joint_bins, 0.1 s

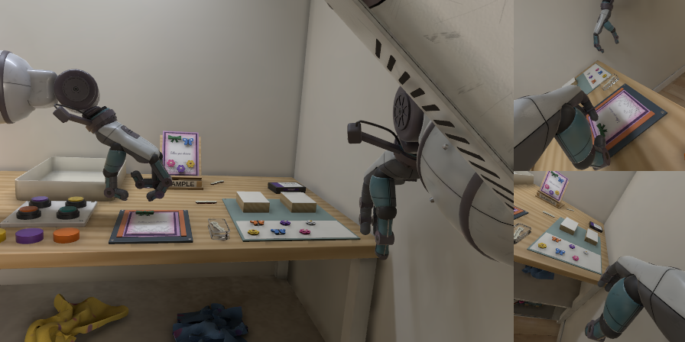R joints 6 44 12 124 43 -70 9, 535 -424 53, 1 0 -100, 99 12 1, 79, tips 22 8 153, 30 108 154, 6 108 154. L joints 68 47 -68 112 70 -52 -16, 597 60 37, 2 -3 -100, -32 95 -4, 20, tips 24 -30 133, 25 -87 135, 9 -54 93. Torso joints 496. Base. Camera -132 -341 279, 96 19 -20, 21 -97 7

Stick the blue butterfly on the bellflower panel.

128 128 128 129 128 128 128 171 128 128 128 128 128 128 128 128 128 135 115 125 117 144 118 103 38 128 128 128 128 128 128 128 128 128 128 128 128 128
